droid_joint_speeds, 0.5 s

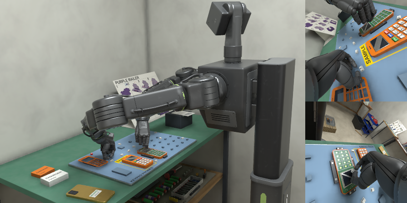R joints 84 10 -103 89 110 -57 -57, 400 90 42, 7 -9 -99, -60 80 -12, 0, tips 14 31 91, 15 47 92, 6 37 59, -8 35 52, -18 34 47. L joints 83 59 -105 95 112 -46 -54, 494 230 18, -2 7 -100, -23 97 7, 5, tips 15 -27 90, 15 -52 92, 5 -37 62, -8 -34 56, -18 -33 50. Torso joints 730. Base. Camera -352 1107 545, 56 -80 -23, -82 -57 -3

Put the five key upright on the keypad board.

[0.03, -0.28, -0.15, -0.23, 0.35, -0.53, -1.18, 1.00, 0.000, 0.000, 0.000, 0.000, 0.000, 0.000, 0.000, 0.000, 0.000, 0.000, 0.000, 0.000, 0.000, 0.000, 0.000, 0.00, 0.00, 0.00, 0.00, 0.00, 0.00, 0.00, 0.93, 0.000, 0.000, 0.000, 0.000, 0.000, 0.000, 0.000, 0.000, 0.000, 0.000, 0.000, 0.000, 0.000, 0.000, 0.000, -0.001, 0.000, 0.000, 0.000]
